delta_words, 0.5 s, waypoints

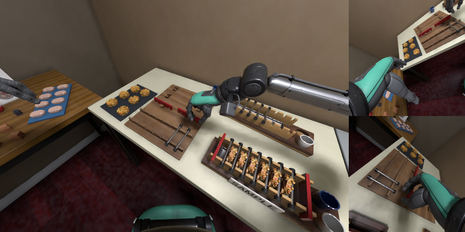R 86 334 290, -1 100 1, -82 -2 57, 17, tips 15 31 125, 24 63 126, 6 63 126, -10 40 66, -21 39 59. L -403 204 191, 0 100 0, -41 0 -91, 96, tips 15 12 123, 21 -106 124, 4 -106 125, -13 -107 122, -28 -104 102. Base. Camera 424, 0 74 67, 100 0 0

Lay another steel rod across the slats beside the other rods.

R left 105 down 29 near 17 ccw 1 tipright 1 open 1t500500500i500500500m500500500r500500500l500500500 L right 0 B500500500
